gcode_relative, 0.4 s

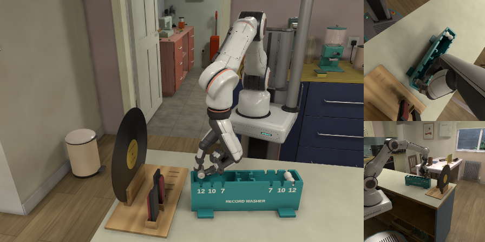R 701 44 982, 28 -49 -82, -41 71 -57, 1, tips 22 51 176, 22 83 178, 10 64 90, -15 61 80, -32 59 73. Base. Camera 1361 368 1491, -78 -47 -43, -51 86 -2

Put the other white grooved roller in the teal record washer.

G91 G1 X0.3 Y-1.9 Z0.0 A0.0 B0.0 C0.0 S0.0
